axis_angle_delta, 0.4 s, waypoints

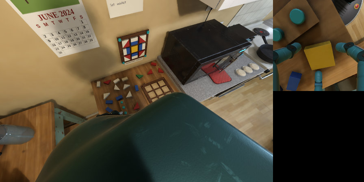R 287 -41 25, 0 0 -100, -3 100 0, 83, tips 0 -50 153, 43 25 152, -43 25 152. Base. Head -46 62. Camera 74 -46 808, 32 -33 -89, -72 -69 0

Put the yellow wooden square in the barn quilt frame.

position: 0.0 0.0 -0.7; rotation: 0.24 -0.97 -0.07 0.1; gripper: 8.3; thumb: 0.0 0.0 0.0; index: 0.0 0.0 0.0; middle: 0.0 0.0 0.0
base: 0.0 0.0 0.0
